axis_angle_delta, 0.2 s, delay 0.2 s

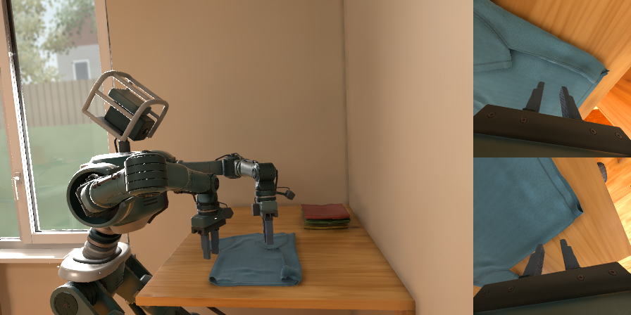R 338 -132 62, 0 0 -100, -39 -92 0, 32. L 506 -64 75, 2 -17 -99, 25 -95 17, 32. Base. Camera 587 -1124 451, -15 98 -11, 99 15 -6

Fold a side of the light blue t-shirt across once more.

right position: 0.6 -1.9 0.1; rotation: 0.01 0.00 -1.00 13.4
left position: -4.1 4.2 0.4; rotation: 0.17 0.16 0.97 15.2
base: 0.0 0.0 0.0
